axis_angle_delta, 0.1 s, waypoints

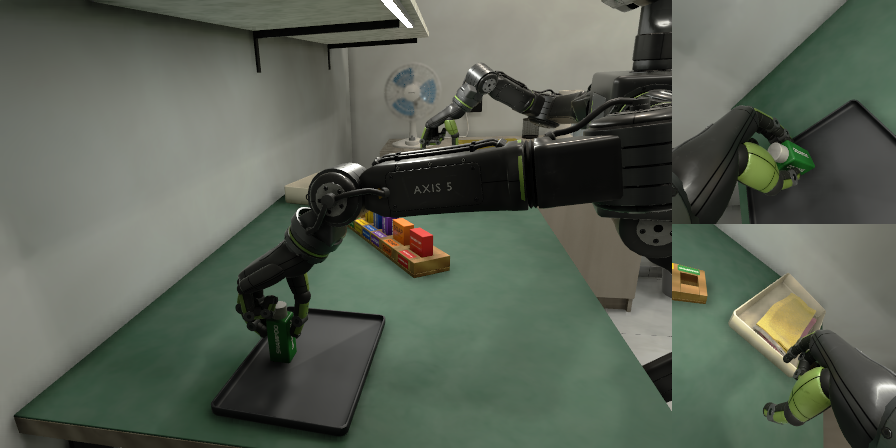R 442 -284 149, 1 0 -100, 100 1 1, 41, tips 15 8 124, 15 85 125, 6 44 75, -10 40 66, -21 39 59. L 527 535 55, 1 0 -100, -100 -8 -1, 28, tips 15 -23 125, 24 -65 126, 7 -65 126, -10 -40 66, -21 -39 60. Base. Camera 237 1017 382, 36 -88 -32, -93 -36 -5

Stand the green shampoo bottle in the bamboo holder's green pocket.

right position: 0.0 0.0 0.0; rotation: -0.65 -0.18 0.74 0.3; gripper: 4.1; thumb: 0.0 0.0 0.0; index: 0.0 0.0 0.0; middle: 0.1 0.0 -0.1; ring: 0.0 0.0 0.0; little: 0.0 0.0 0.0
left position: 0.0 0.0 0.1; rotation: 0.85 -0.25 0.46 0.5; gripper: 1.2; thumb: 0.0 -0.2 -0.1; index: 0.0 0.4 0.0; middle: 0.0 0.1 0.0; ring: 0.0 0.0 0.0; little: -0.1 0.0 0.0
base: 0.0 0.0 0.0
